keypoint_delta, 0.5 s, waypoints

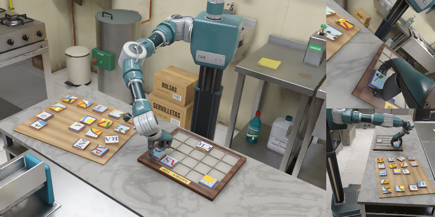R 30 860 1084, -1 100 0, 57 1 82, 50, tips 15 13 124, 24 78 126, 7 78 125, -10 43 56, -22 42 51. Base. Camera 897, 3 52 85, 100 -6 0

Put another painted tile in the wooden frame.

R501506500507499513491499488t501509500i500495499m500495499r500499500l500500500 B499500500
